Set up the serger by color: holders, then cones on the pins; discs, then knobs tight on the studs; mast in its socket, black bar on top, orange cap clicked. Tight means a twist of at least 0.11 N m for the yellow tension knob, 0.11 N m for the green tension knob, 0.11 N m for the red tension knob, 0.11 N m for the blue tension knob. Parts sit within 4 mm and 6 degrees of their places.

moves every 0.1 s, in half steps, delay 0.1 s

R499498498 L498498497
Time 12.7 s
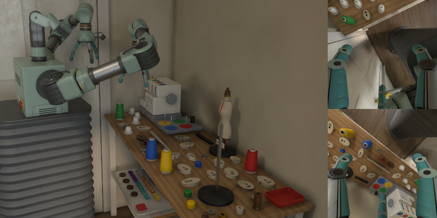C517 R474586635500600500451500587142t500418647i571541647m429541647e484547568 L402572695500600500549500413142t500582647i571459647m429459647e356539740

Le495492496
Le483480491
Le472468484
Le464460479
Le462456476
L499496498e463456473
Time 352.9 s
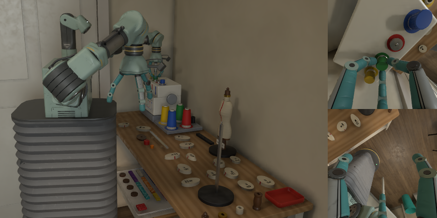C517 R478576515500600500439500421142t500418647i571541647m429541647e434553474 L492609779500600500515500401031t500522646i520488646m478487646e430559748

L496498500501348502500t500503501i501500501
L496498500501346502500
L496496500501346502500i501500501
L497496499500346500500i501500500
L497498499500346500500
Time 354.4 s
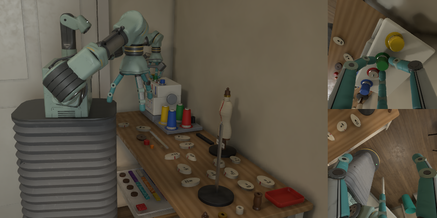C517 R478576515500600500439500421142t500418647i571541647m429541647e434553474 L492609780500600500494500600034t500525646i522487647m478487647e431565749

L496496498500436500500
L497496499
hold
hold
hold
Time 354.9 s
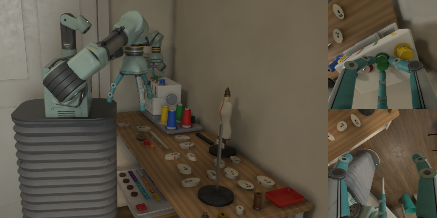C517 R478576515500600500439500421142t500418647i571541647m429541647e434553474 L492609780500600500457500590034t500525646i522487647m478487647e431565749

L498502497500502500500t500496500i496502500m503502500
L496506498500504500500t500495500m504503500
L496506498500510500500t500495500i496502500m504503500
L497504499500518500500t500500501i496503500m504502500
L499500498500536500500t500501500i496503500m501500500
L499500498500558500500i498501500
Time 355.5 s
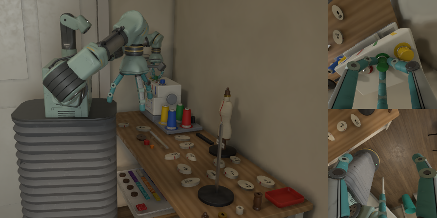C517 R478576515500600500439500421142t500418647i571541647m429541647e434553474 L492610780500600500462500593026t500521647i518490647m481490647e430566749

L499498498500588500500t500491497i492505496m510505496
L498498501500612500500t500484493i485509491m517510491
L500498500499630498500t500484493i484510490m518510490
L499498498499638498500m516510491
L499496498499642498500t500485493i483511490m517511490
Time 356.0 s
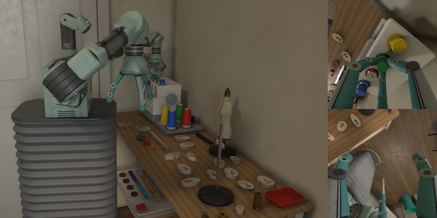C517 R478576515500600500439500421142t500418647i571541647m429541647e434553474 L492610780500600500524500597023t500520646i516490646m483490646e431564749

L499496498501644497500t500483492i481512488m519512488
L499496498499644498500t500481491i479514487m521514487
L499496498499640498500t500480490i478514485m522514485
L500496496500622500500
L500496496500602500500
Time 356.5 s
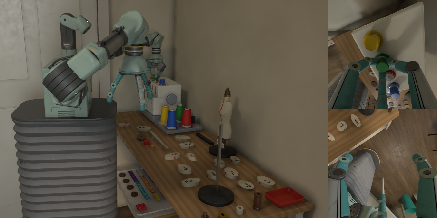C517 R478576515500600500439500421142t500418647i571541647m429541647e434553474 L492610780500600500593500538022t500519646i516490646m483490646e430563749

L500496496502586499500t500484492i481513488m519513488
L498496497499576498500t500482491i479515486m521514487
L500496496499574498500t500481491i478516486m523514486
L500496496499572498500m523513486
L500496496500572500500
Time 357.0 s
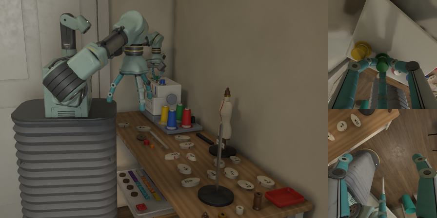C517 R478576515500600500439500421142t500418647i571541647m429541647e434553474 L492610780500600500598500482022t500519646i515489646m483491646e430562748

L500496496500572500500
L498496497500572500500
L497496495500572500500i480518486
L499496494500572500500
L499496494500570500500m525511485
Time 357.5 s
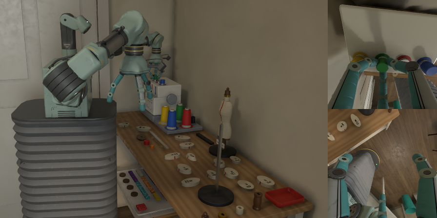C517 R478576515500600500439500421142t500418647i571541647m429541647e434553474 L492610780500600500579500439022t500519646i515489646m482492646e430561748

L499496494500560500500
L497496495499546498500i481519486m525510486
L498496497500488500500
Li482521485m526509485
hold
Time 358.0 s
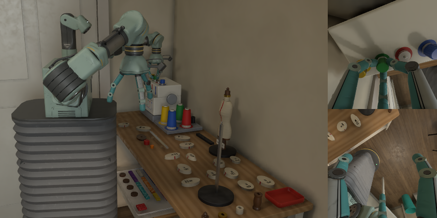C517 R478576515500600500439500421142t500418647i571541647m429541647e434553474 L493610780500600500561500420022t500519646i514489646m482492646e430561748

hold
hold
L499496498500512500500
L499496498500524500500
L499496498500526500500
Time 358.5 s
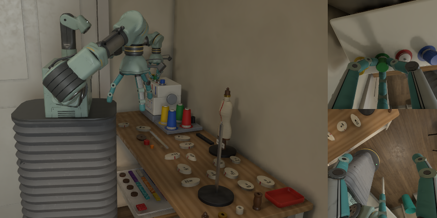C517 R478576515500600500439500421142t500418647i571541647m429541647e434553474 L492610780500600500566500425022t500519646i516490646m483491646e430561748

hold
hold
Li482521485m526508485
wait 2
Lt500490496i490510494m514504494
Lt500501500i499500500m500501500
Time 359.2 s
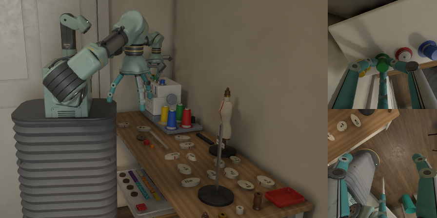C517 R478576515500600500439500421142t500418647i571541647m429541647e434553474 L492610780500600500559500419022t500519646i515489646m482492646e430561748

Lt500502500i501500500m499499500
Lt500503500i503500500m498499500
Lt500503500i504500500m498498500
Lt500503500i504499500m498498500
hold
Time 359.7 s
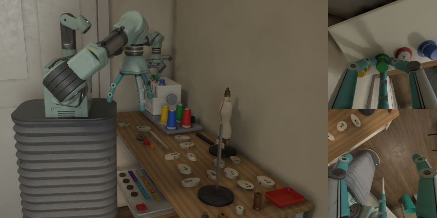C517 R478576515500600500439500421142t500418647i571541647m429541647e434553474 L493610780500600500558500419031t500523647i519487646m478490647e430561748

Lt500502500i502500500
Li502500500m500498500
Li502501500m500498500
L496482498t500501500
L496454498
L489432481500492500500i501500500
L472428454500484500500
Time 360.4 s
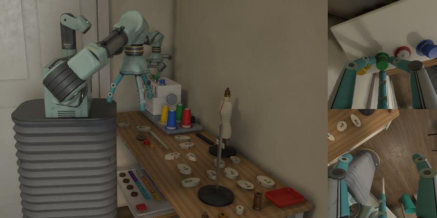C517 R478576515500600500439500421142t500418647i571541647m429541647e434553474 L492606779500600500559500419035t500526647i522487646m478487647e431558747

L454452423500476500500
L442494400500472500500
L441530386500472500500
L451556380500474500500
L464564374500476500500
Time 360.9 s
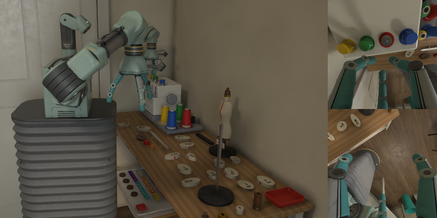C517 R478576515500600500439500421142t500418647i571541647m429541647e434553474 L483604762500600501571500430036t500526647i522487646m478487647e416561752

L474568371500476500500
L482570369498478501500
L488570367498480501500
L493570369498482501500
L498570368498482501500
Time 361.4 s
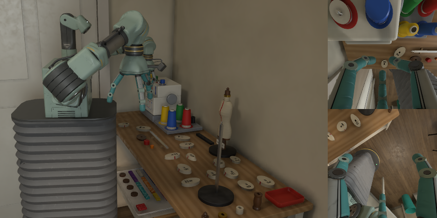C517 R478576515500600500439500421142t500418647i571541647m429541647e434553474 L480618737500600501581501441036t500526647i522487646m478487647e413569754

L503570370499482498500
L505570369499482498500
L505570369499480498500e571508483
L505568369497480499500e582506477
L506568370497478499500
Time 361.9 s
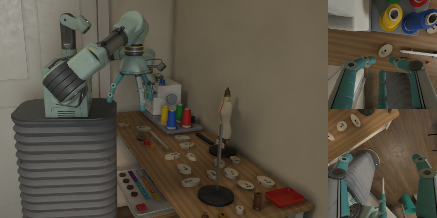C517 R478576515500600500439500421142t500418647i571541647m429541647e434553474 L482632712500600501587501451036t500526647i522487647m478487647e425571752

L506568370497478499500
L506570370499478498500
L505570369500478500500
L505570369500480500500
L505570369500480500500
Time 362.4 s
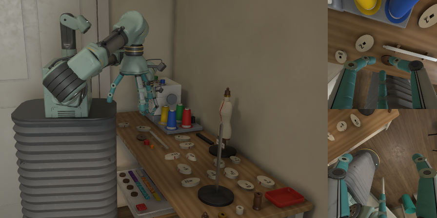C517 R478576515500600500439500421142t500418647i571541647m429541647e434553474 L484646687500600501593501464036t500526647i522487646m478487647e445575744

L506570370499480498500
L506570370499478498500
L507566379499480498500
L506556394499482498500
L505540422499486498500
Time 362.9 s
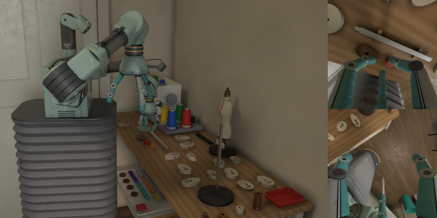C517 R479576515500600500439500421142t500418647i571541647m429541647e434553474 L485659662500600501597501476036t500526647i522487647m478487647e466586728

L500522453
L498510480e514504485
Le504500495
hold
hold
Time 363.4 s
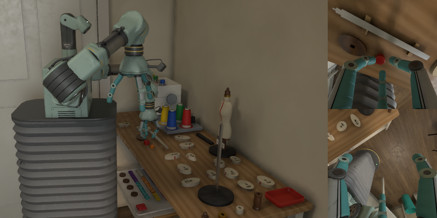C517 R478576515500600500439500421142t500418647i571541647m429541647e434553474 L486662656500600501598500480036t500526647i522487647m478487647e470588723

hold
L492518502t500504500i504498500m496498500
L486536504
L484548505m497498500
L489546504
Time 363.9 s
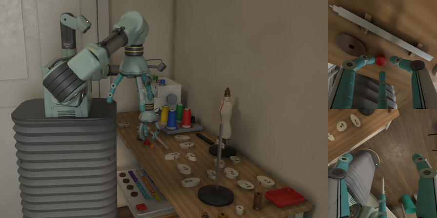C517 R478576515500600500439500421142t500418647i571541647m429541647e434553473 L484666656500600501598500480043t500530647i526485647m474486647e469591723

L495532503
hold
hold
hold
hold
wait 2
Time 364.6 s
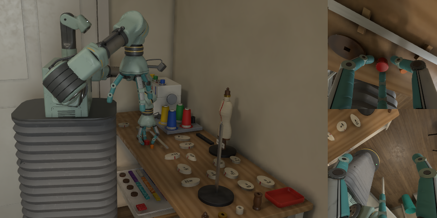C517 R478576515500600500439500421142t500418647i571541647m429541647e434553473 L484671657500600501598500480044t500530647i526485647m474485647e469594723

L498498504
hold
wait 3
Lt500495500i496502500m505503500
hold
Lt500495500i496502500m505503500
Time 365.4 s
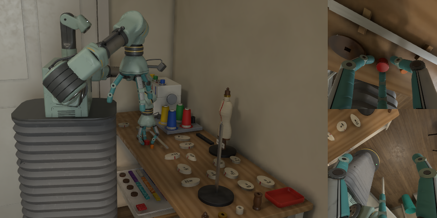C517 R478576515500600500439500421142t500418647i571541647m429541647e434553473 L484671657500600501598500480037t500526647i524486647m477487647e469594723

Lt500495500i496503500m505503500
Lt500495500i496503500m505503500
Lt500495500i496503500m505503500
Lt500495500i496502500m505503500
Lt500501500i498501500m501500499
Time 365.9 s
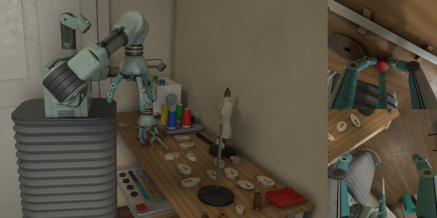C517 R478576515500600500439500421142t500418647i571541647m429541647e434553473 L484671657500600501598500480026t500521647i519489647m482490648e469594723

Lt500494497i493504496m508505495
Lt500488494i486508492m515509491
Lt500486493i484509491m517511490
Lt500489495i487507494m514508493
L499486503500494500500
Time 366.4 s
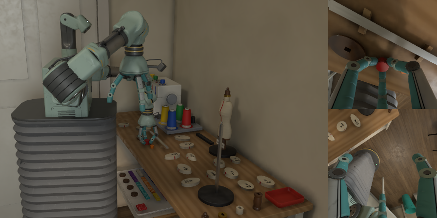C517 R479576515500600500439500421142t500418647i571541647m429541647e434553473 L484671657500600501598500480024t500520646i518490646m483491646e469594723

L498464504500484500500
L497442518500462500500
L491426540500436500500
L487420571500416500500
L482418597499408498500
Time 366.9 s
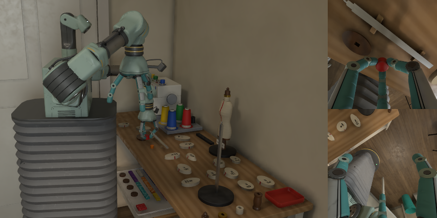C517 R479577515500600500439500421142t500418647i571541647m429541647e434553473 L483661661500600501600500507024t500520646i518490646m483490646e465590728

L478422616499406498500
L477426626500402500500
L478428627500398500500
L478430627501396502500
L477430626500394500500i487508494m513508494
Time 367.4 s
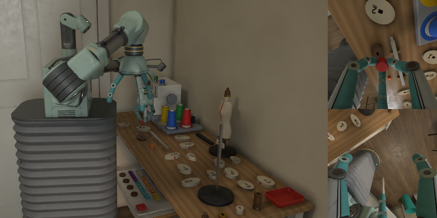C517 R478576515500600500439500421142t500418647i571541647m429541647e434553473 L480647684500600500575500566024t500520646i518490646m483490646e444584745

L477430626500394500500
L476430627500394500500
L476430627500394500500
L478430627503396501500
L478428627503400501500i486509493m515509493
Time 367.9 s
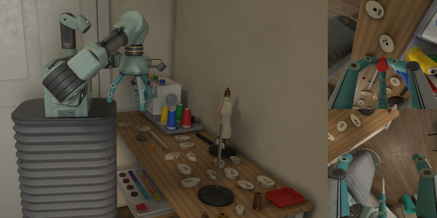C517 R478576515500600500439500421142t500418647i571541647m429541647e434553473 L476634709500600500513500599024t500520646i518490646m483490646e421580754

L482428630501402502500i487508494m514508493
L486426632500404500500
L492426631500402500500i486508493
L499428627502398499500
L510430618502396499500t500487494i484510491m516510491
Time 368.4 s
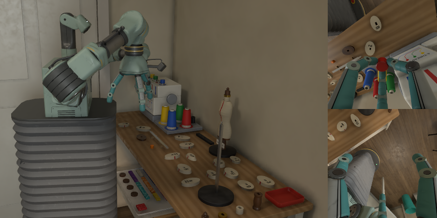C517 R478576515500600500439500421142t500418647i571541647m429541647e434553473 L473620734500600500450500586024t500520646i518490646m484490647e409578756

L518434608503394501500t500486494i482511490m518511490
L530440596501394502500t500485493m519511489e531474493
L539446584501394502500
L553450576500396500500i482511490
L570450570502400499500t500490496i487508494m513507494e572456480
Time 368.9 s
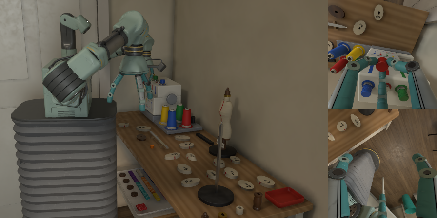C517 R478576515500600500439500421142t500418647i571541647m429541647e434553474 L479609753500600500405500533023t500520646i518490646m484491646e413574755

L582456567502402499500e591450473
L590464568503400501500e599444464
L578478556503404501500t500488495i485509492m515509492e591458464
L554496540503414501500t500486494i483510491m517510491
L530506522502436499500t500485493i481511489m518511489
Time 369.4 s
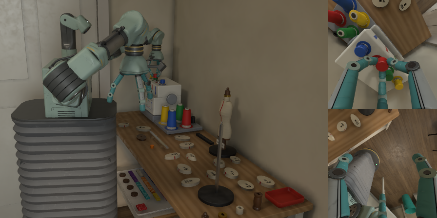C517 R479576515500600500439500421142t500418647i571541647m429541647e434553474 L495603765499600500405499469023t500520646i518490646m484491647e430565749

L511508510502460499500
Lt500490495i487508493m513508493
Lt500490496
hold
hold
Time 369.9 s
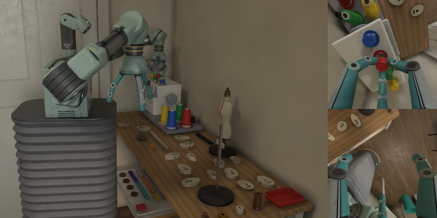C517 R478576515500600500439500421142t500418647i571541647m429541647e434553474 L496605767500600500412500452024t500520646i518490646m484491646e431566749

hold
hold
hold
L496498498
L498498497
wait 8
L497498499
L500502500
L501506502
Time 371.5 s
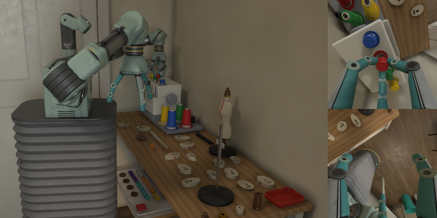C517 R478576515500600500439500421142t500418647i571541647m429541647e434553474 L497605766500600500412500453024t500520646i518491646m484491646e431566749

L503510501
L503510501
L503510501t500488495m512507494
L503510501
L502510499
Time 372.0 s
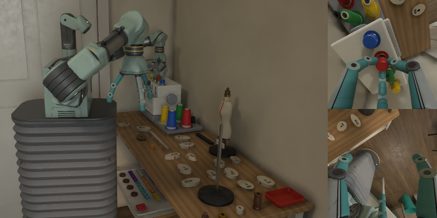C517 R478576515500600500439500421142t500418647i571541647m429541647e434553474 L498607767500600500412500453024t500520646i518490646m484491646e432567749

L499510498
L499510498
L497510499
hold
Li487508493m514507493
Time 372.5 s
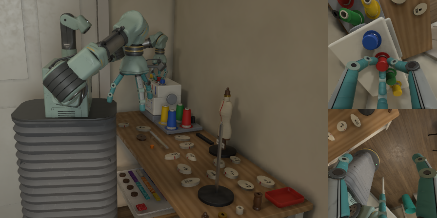C517 R478576515500600500439500421142t500418647i571541647m429541647e434553474 L498609767500600500412500453024t500520646i518490646m484491647e432569749

Lt500487494i485510492m516509492
Lt500485493i483511491m518510490
Li482511490
hold
L498502501500508500500t500485493
L498500501500522500500
L498498501500550500500
L500498500500586500500
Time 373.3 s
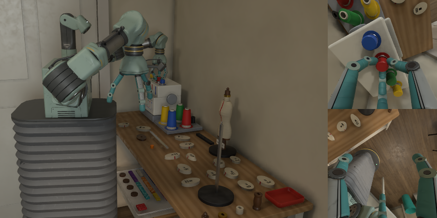C517 R478576515500600500439500421142t500418647i571541647m429541647e434553474 L498609767500600500409500458023t500520646i518490646m484491646e432568749

L500498500500616500500
L499498498500636500500
L499498498499644498500
L499500498499646498500
L499500498499646498500
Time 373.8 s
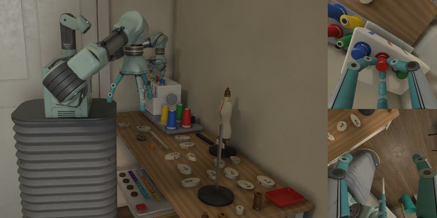C517 R478576515500600500439500421142t500418647i571541647m429541647e434553474 L498609767500600500406500533023t500520646i518490646m484491646e432566749

L499498498500646500500
L498498497500646500500
L498500497500646500500
L498500497500646500500
L498500497500648500500
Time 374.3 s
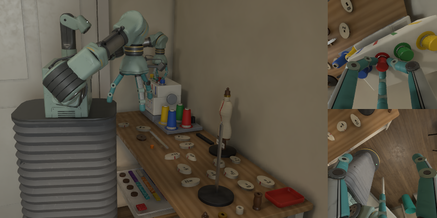C517 R478576515500600500439500421142t500418647i571541647m429541647e434553474 L498610766500600500474500597023t500520646i518490646m484491646e431564748

L498498497500648500500
L496498498500648500500
L496498498499646498500
L496500498499646498500
L496500498499646498500
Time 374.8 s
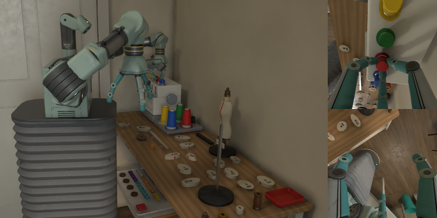C517 R478576515500600500439500421142t500418647i571541647m429541647e434553474 L498610766500600500565500576023t500520646i518490646m484491646e431562748

L495500499500648500500
L495498499500648500500
L495500499500648500500
L496500500500646500500
L496500500500646500500
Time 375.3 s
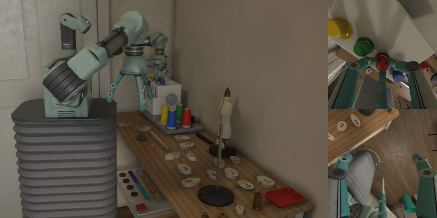C517 R479576515500600500439500421142t500418647i571541647m429541647e434553474 L498610766500600500599500488023t500520646i518490646m484491646e430560748

L496500500500646500500
L496498500500646500500
L497500502500646500500
L497500502500646500500
L497500502500648500500
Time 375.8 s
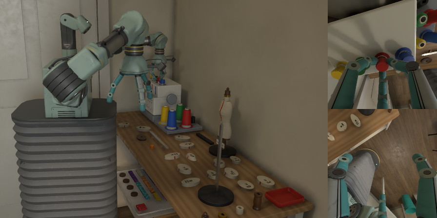C517 R478576515500600500439500421142t500418647i571541647m429541647e434553474 L498610766500600500547500412023t500520646i518490646m484491646e430558748

L497500502500648500500
L498500501500628500500
L498500501500586500500
hold
L498498501500516500500
